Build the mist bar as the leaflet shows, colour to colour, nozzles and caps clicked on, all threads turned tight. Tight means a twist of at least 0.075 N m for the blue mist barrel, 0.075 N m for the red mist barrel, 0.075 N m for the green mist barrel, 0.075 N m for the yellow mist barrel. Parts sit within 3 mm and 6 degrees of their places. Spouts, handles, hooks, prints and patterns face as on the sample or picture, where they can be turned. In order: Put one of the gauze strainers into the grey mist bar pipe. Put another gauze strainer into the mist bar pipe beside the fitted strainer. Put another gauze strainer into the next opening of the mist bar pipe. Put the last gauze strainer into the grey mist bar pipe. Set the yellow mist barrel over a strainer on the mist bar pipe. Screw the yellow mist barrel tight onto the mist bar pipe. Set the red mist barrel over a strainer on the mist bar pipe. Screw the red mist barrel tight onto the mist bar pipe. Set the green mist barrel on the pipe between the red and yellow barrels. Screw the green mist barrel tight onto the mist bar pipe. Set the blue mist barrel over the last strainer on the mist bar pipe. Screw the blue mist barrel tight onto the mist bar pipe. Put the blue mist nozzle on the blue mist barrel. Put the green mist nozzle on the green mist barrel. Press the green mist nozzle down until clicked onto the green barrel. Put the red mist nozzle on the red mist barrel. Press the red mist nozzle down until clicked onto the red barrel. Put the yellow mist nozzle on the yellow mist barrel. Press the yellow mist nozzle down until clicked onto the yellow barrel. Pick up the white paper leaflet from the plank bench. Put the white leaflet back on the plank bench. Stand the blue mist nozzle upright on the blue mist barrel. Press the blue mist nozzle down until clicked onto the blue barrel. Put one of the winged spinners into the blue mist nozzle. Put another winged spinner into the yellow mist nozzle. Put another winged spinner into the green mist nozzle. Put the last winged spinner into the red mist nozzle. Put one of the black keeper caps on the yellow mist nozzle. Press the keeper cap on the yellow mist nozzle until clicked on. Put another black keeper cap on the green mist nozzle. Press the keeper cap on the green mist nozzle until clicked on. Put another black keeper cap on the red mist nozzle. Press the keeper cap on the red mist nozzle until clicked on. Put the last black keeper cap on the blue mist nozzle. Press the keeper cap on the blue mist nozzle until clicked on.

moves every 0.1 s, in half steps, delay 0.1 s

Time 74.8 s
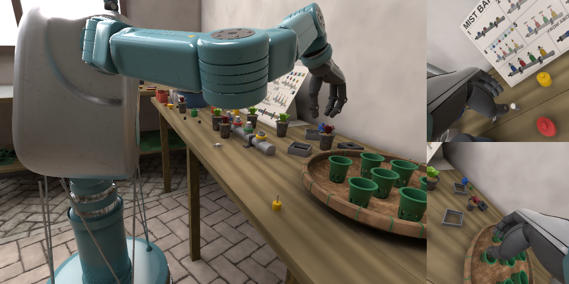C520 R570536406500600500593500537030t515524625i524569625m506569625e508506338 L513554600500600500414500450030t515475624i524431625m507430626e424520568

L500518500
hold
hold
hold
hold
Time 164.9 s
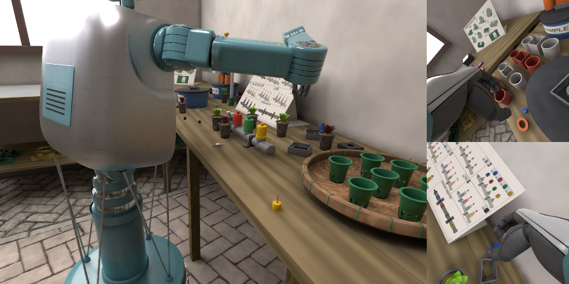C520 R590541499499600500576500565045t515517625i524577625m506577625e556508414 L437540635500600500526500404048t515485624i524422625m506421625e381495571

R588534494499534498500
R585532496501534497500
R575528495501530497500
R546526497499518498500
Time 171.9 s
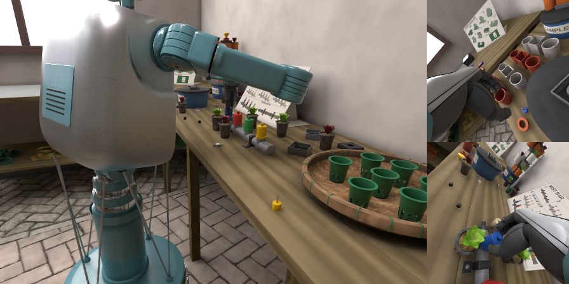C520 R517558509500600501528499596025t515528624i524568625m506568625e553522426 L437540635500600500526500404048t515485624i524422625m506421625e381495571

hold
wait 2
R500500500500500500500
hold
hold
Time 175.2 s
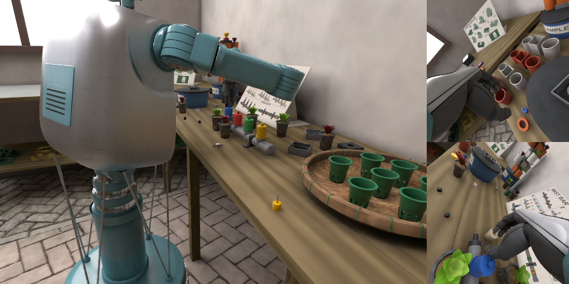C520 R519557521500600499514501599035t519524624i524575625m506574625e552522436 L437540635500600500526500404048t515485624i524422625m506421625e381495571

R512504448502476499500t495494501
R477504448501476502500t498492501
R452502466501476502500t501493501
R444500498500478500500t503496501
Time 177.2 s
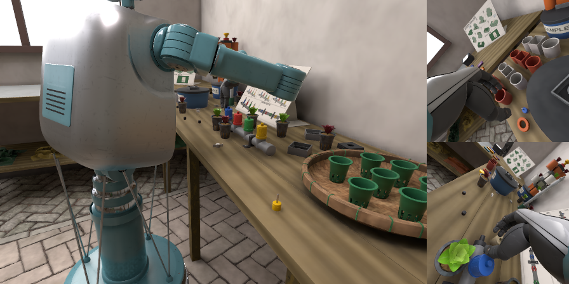C520 R518558521500600500485500599034t518526624i524575625m506574625e553521432 L437540635500600500526500404048t515485624i524422625m506421625e381495571

R518504443t495493500
R481504448t499491501
R455502470t502493501
R447502503t505496501
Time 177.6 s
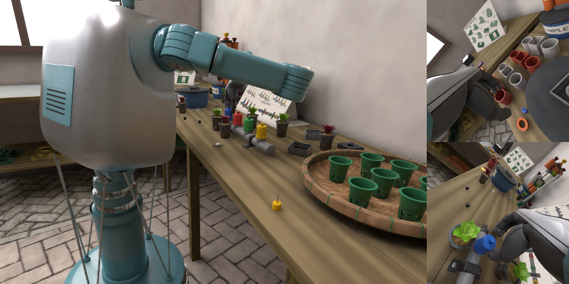C520 R516558512500600500485500599044t509515624i524575625m506574625e554520424 L437540634500600500526500404048t515485624i524422625m506421625e381495571

R459502533t506500500
R491502549t505504500
R523502544t502507500
R544500517t498508500
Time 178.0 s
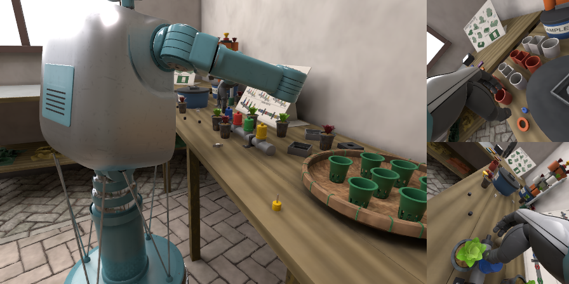C520 R512559519499600499485500599047t523513625i524575625m506574625e552522433 L437540635500600500526500404048t515485624i524422625m506421625e381495571

R550500497t493508499
R540502491t487505499
R530504495t482500500
Rt477494501
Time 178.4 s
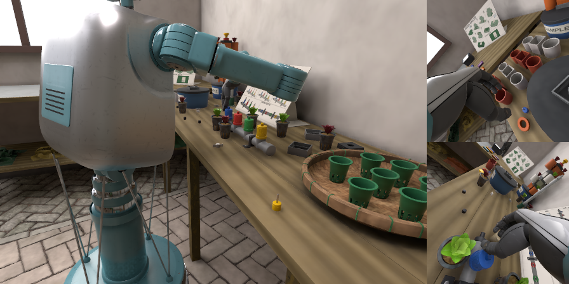C520 R516558520499600500485499599030t530530622i524575625m506574625e553521431 L436540635500600500526500404048t515485624i524422625m506421625e381495571

Rt478489502
R508508495t488490502i500497500m500497500
R502506506t500496502i500499500m500499500
R496502519t505504500i499497499m500497499
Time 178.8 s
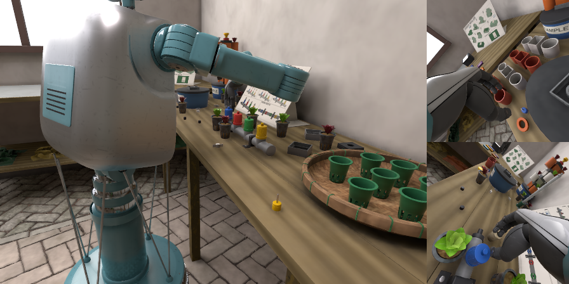C520 R519559520500600500485500599034t510524623i524573625m506573625e553521431 L437540634500600500526500404048t515485624i524422625m506421625e381495571

R487498525t505497501i500499500m500499500
R488496519
R516500495
R542504469
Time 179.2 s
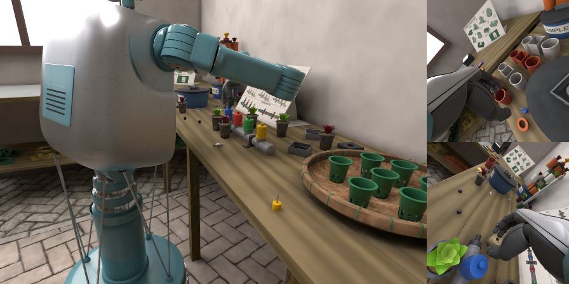C520 R518558523500600500485500599035t515522624i524572625m506572625e552521434 L437540635500600500526500404048t515485624i524422625m506421625e381495571

R535504447
R511500439
R477500446
R458502460
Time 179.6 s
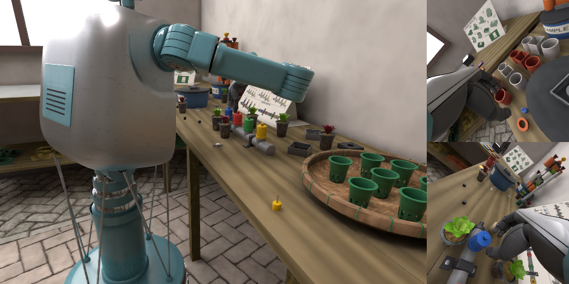C520 R521559511500600500485500599035t515522624i524572625m506572625e554520422 L437540635500600500526500404048t515485624i524422625m506421625e381495571

R470502479
hold
hold
hold
R498500501500502500500t500503500i500497500m500497500
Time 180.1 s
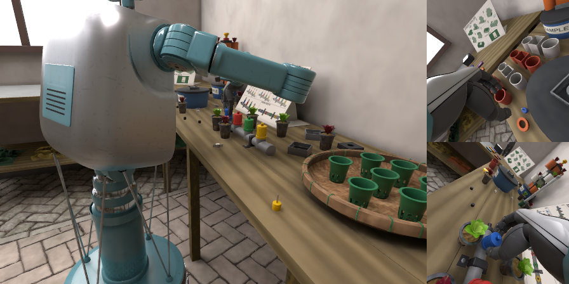C520 R517559509500600500485500599035t515522624i524572625m506572625e554520421 L437540635500600500526500404048t515485624i524422625m506421625e381495571

R498500501500504500500t500505500i500496500m500496500
R500500500500506500500i500496500m500496500
R500500500500510500500t500504500i500496500m500501500
R500500500500520500500t500504499i499498499m500498499
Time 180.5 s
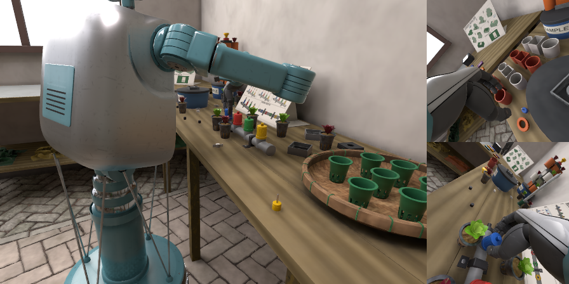C520 R517559509500600500487500599029t515525624i524569625m506569625e554520421 L437540635500600500526500404048t515485624i524422625m506421625e381495571

R500500500500528500500t501515496i499494498m500492497
R500500500500538500500t502519494i498492498m500490497
R502500499500540500500i499492498
R503498501500528500500t504519494i499491498m499489496
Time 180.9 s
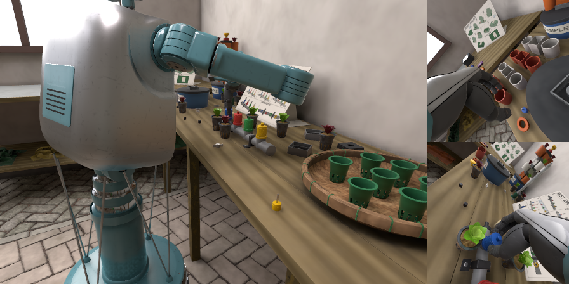C520 R516559509499600500511500599025t513528624i524567625m507569625e553523424 L437540635500600500526500404048t515485624i524422625m506421625e381495571

Rt506521493i498489497m499487495
Rt507524492i497488497m499486495
Rt507525491
R503498501499504498500t508524492
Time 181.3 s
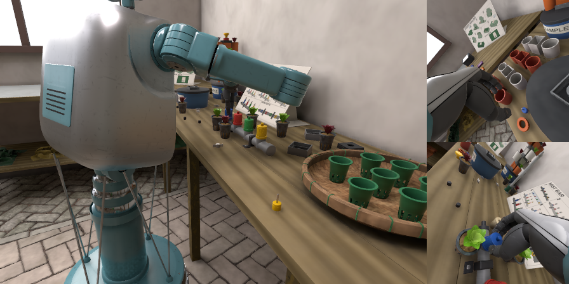C520 R516559509499600500519500598024t512528624i524566625m506568625e553523425 L437540635500600500526500404048t515485624i524422625m506421625e381495571

R503500501499520498500t508523492i498489497m500488496
R503500501500534500500t508521493i498490497m500489496
R503498498500526500500t509519494i498492497
Rt511517495i497493498m499490497
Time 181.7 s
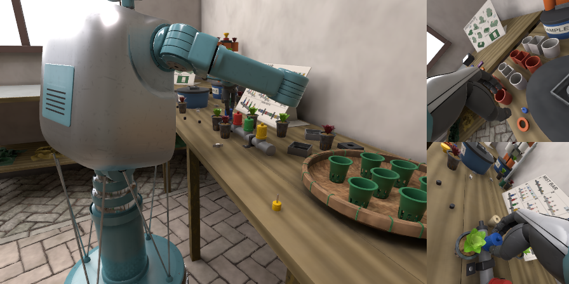C520 R516559509499600500534500594023t510529623i525566625m507568625e552524427 L437540635500600500526500404048t515485624i524422625m506421625e381495571

R504500500499504498500t512516496m499490497
Ri497493498
Rt512515496m499491497
Ri498493498 L500506500t500497500i500503500m500503500
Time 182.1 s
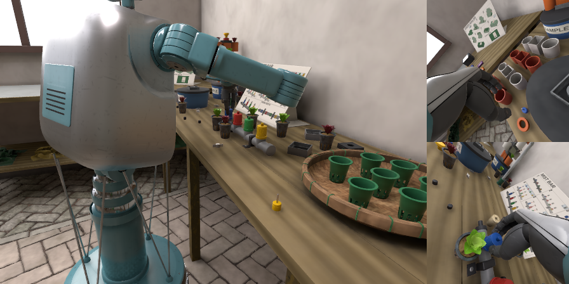C520 R516559509500600500535500594024t512528624i524566625m506568625e552525428 L437540635500600500526500404048t515485624i524422625m506421625e381495571

L500536500t500495500i500505500m500505500
L499568498500498500500
Rt509517495i498490498 L499584498t500496500i500505500m500505500
Rt508519494i498490497m500492497 L499582498500498500500t500496500m500504500
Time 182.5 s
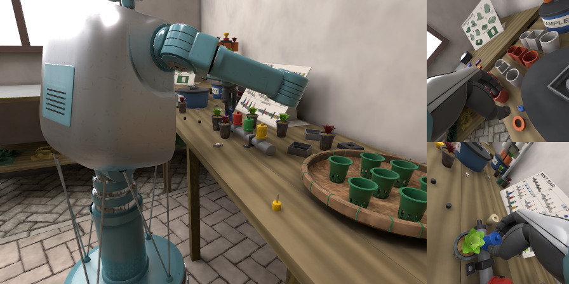C520 R517559509500600500536500593025t515528624i524568625m506567625e552524428 L437550634500600500527500404039t515480624i524427625m506426625e381499571

Ri498489497 L499570498t500501500i501500500m501500500
L500560500t500496500i500502500m500502500
L498556501t500499500i500501500m500501500e506516498
L500556500t500497500i500502500m500502500
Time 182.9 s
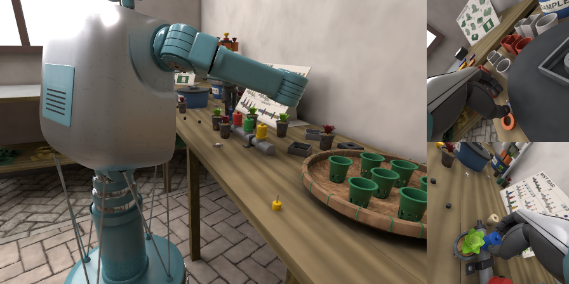C520 R517559509500600500536500593024t515528624i524568625m506566625e552524428 L437566634500600500528500404032t516477624i524430625m506430625e382506571

L500546500t500491498i499505499m500505499
L500536500t499500500i500499500m500499500
L500524500i500498500m500498500
L500514500t500504501
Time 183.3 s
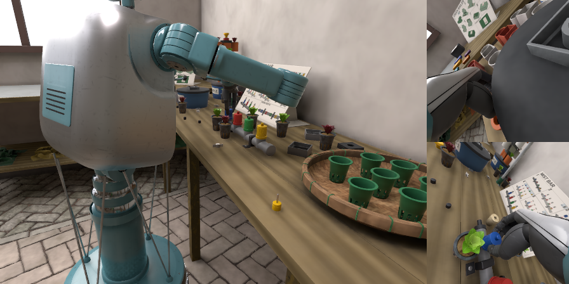C520 R517559509500600500536500593024t515528624i524568625m506566625e552524428 L437574634500600500528500404030t515475624i524430625m506430625e383510571

hold
L498502501
hold
hold
R497498499t507515496i498492498m500494498 L500502500t500497500i500502500m500502500
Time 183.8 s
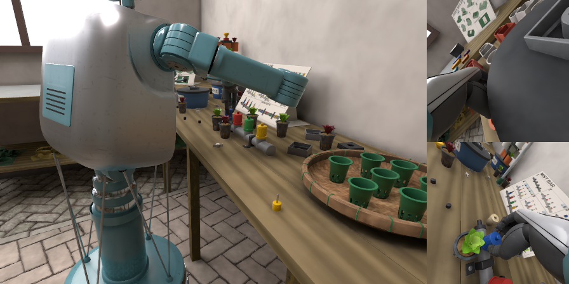C520 R517559509500600500536500593024t515528624i524568625m506566625e552524428 L437575634500600500528500404032t515477624i524430625m506429625e384510571

Rt502505499i499497499m500498499 Lt500491500i500507500m500508500
R497496499t500499500i500501500m500501500 Lt500488500i500511500m500511500
R498492501t500499500i500501500m500501500 Lt500493500m500508500
R498480501t501498500i500501500m500501500 Lt500496499i500502500m500502500
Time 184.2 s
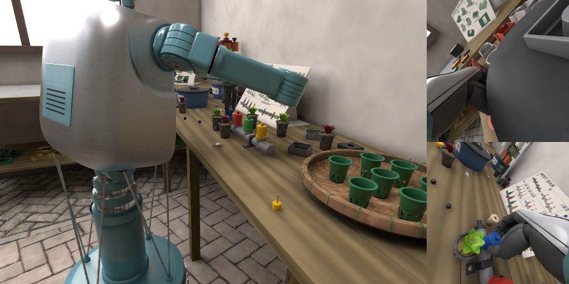C520 R517558509500600500536500593028t514526624i524570625m506569625e552524428 L437575634500600500528500404013t515467625i524439625m507439625e384510571

R502464499i500501500 Lt501491497i499502499m500503498
R518446495500506500500 Lt501485495i499505498m499505497
R540438491500510500500t500499500 L500496500i499507497m499506497
R569450485500516500500t500498500m500501500 L500482500m500506498
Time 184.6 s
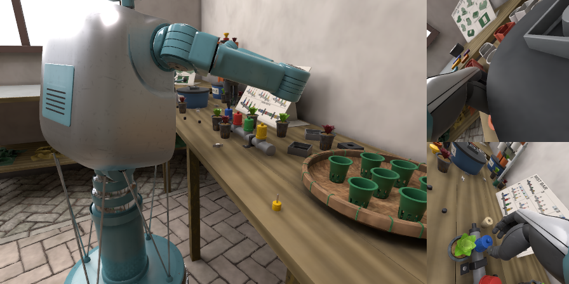C520 R521548508500600500539500592030t515525624i524570625m506569625e554519428 L437575634500600500528500404010t515464624i524439625m506439624e384510571

R591466480500520500500 L501464497500504500500i499507498
R605476478500522500500 L503438493500516500500
R608482476500524500500i499500500 L505418490500528500500
R608488476500524500500 L511408476500534500500e458456498
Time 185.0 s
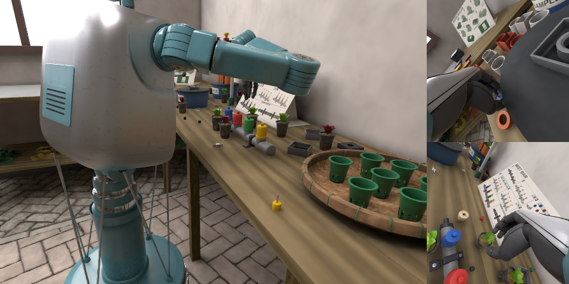C520 R539542504500600500552500586032t515523624i524570625m506570625e555514419 L437565634500600500520500402010t515465624i524439625m507439625e381507571

R608492476499524498500 L521408458500536500500
R608496476499524498500 L532422439500536500500
R608498476500522500500 L540440425498536501500
R608504476500522500500 L544460413498536501500
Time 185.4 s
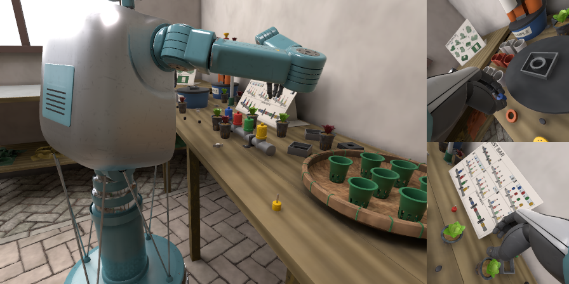C520 R566541498499600500568501574032t515523624i523571625m506570625e555511409 L444546621500600501490501401010t515465624i524439625m507439625e372498570

R608508476501524497500 L548474408498536501500
R606512477501524497500 L550482404497536499500e500488500
R606518477500522500500 L550486404499536498500e506488501
R606524477500522500500 L550488404499536498500e515492502
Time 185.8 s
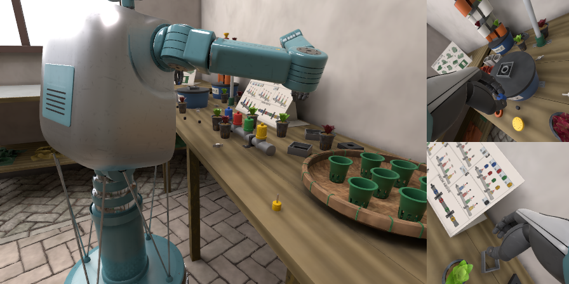C520 R586543493499600500578501563032t515523624i523571625m506570625e555510408 L453541603500600501467500406010t515465624i524439625m507439625e371497570

R603528479501524497500 L550486404498536501500e521492503
R599536480501524497500 L546478412498536501500e524490504
R591542480499522498500 L539474423497534499500e521490503
R576540485499518498500 L523482454497520499500e513492501
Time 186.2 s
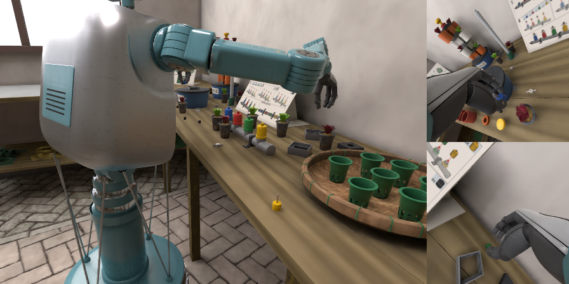C520 R611551488499600500589501546032t515523624i523571625m506570625e555513413 L464537581500600500440500420010t515465624i524439625m507439625e376494571

R557534490501514497500 L509494485500508500500
R532532494501508497500
R509530499
hold
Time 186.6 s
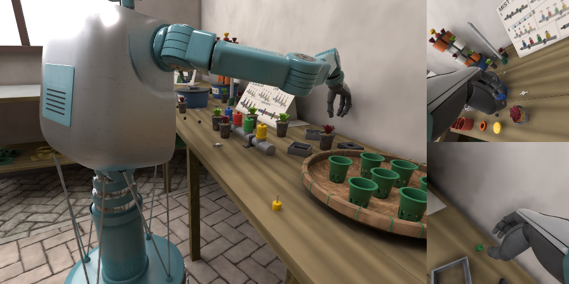C520 R619558486500600500591500541032t515523624i523571625m506570625e555515416 L465536579500600500437500422010t515465624i524439625m507439625e377494571

R498504501
hold
hold
R500522500
R500542500
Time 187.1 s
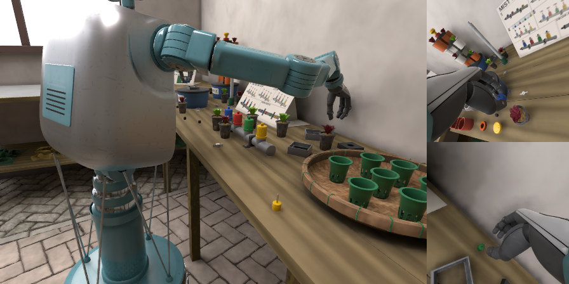C520 R619558486500600500591500541032t515523624i523571625m506570625e555515416 L465536579500600500437500422010t515465624i524439625m507439625e377494571

R500554500
R500556500
R500548500
R500536500
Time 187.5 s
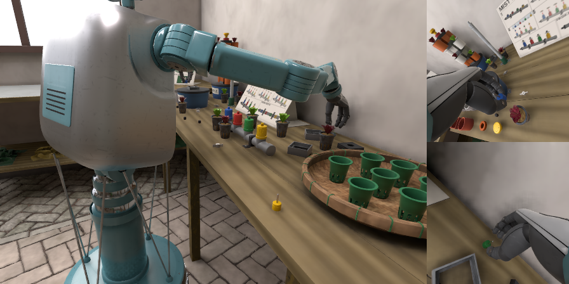C520 R619569486500600500591500541032t515523624i523571625m506570625e554518417 L465536579500600500438500422010t515465624i524439625m507439625e377494571

R500524500
R500516500
hold
hold
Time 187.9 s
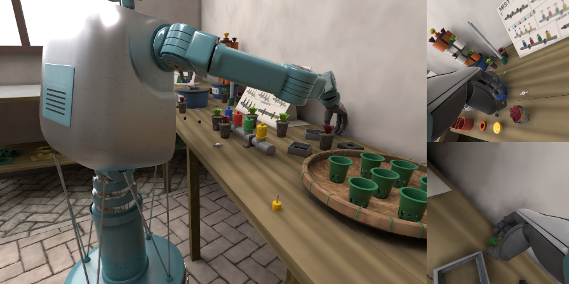C520 R619575486500600500591500541032t515523624i523571625m506570625e554521417 L465536579500600500438500422010t515465624i524439625m507439625e377494571

hold
R500500500t500505500i500495500m501495500 L512506471500512500500
R500502500t500510500i500489500m501489500 L526514441500526500500
Rt500511500i500488500m500489500 L533520425500532500500
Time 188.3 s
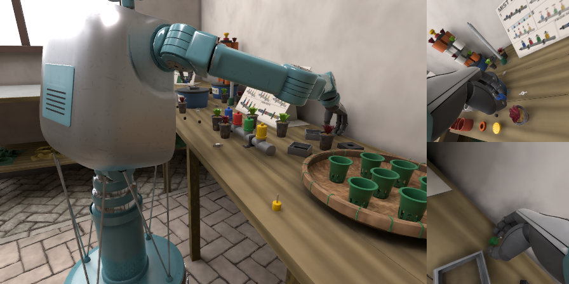C520 R619575486500600500591500541027t515526624i524568625m506567625e554521417 L466537575500600500433500426010t515465624i524439625m507439625e378494571

Rt501501500i500499500m500499500 L535520421500532500500
Rt501505499i500498499m500498499 L534520419499532498500e534504502
Rt501511496i499496498m500496497 L534520419499534498500e536502501
Rt501515495i499492498m499492497 L533520425498534501500
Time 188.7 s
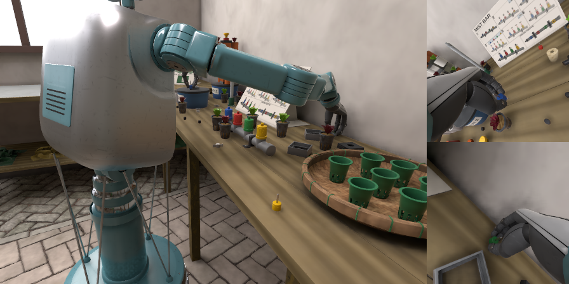C520 R619575486500600500591500541013t515533624i524561625m507561625e553521417 L474541558500600500417500444010t515465624i524439625m507439625e386496572

R500496500t501513496 L527518435498530501500
R500482500i499493498 L516510462500518500500
R496464498500498500500t501510497i499495498m500495498
R482444495500488500500t500507498i499496499m500496499 L499500498
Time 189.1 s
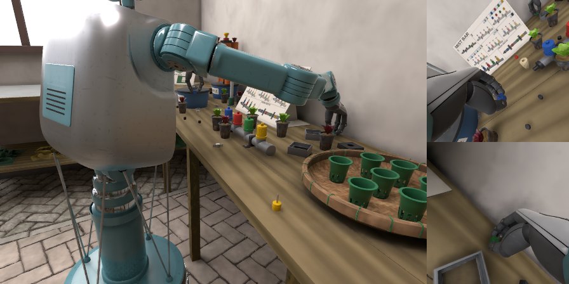C520 R618573486500600500591500541010t515534623i524560625m506560625e554519416 L479544547500600501408500460010t515465624i524439625m507439625e391497571

R466430491500478500500
R441428490500472500500t500508497 L500500500
R423430490501472502500t501510497i499494498m500494497
R410438496501472502500t501512496
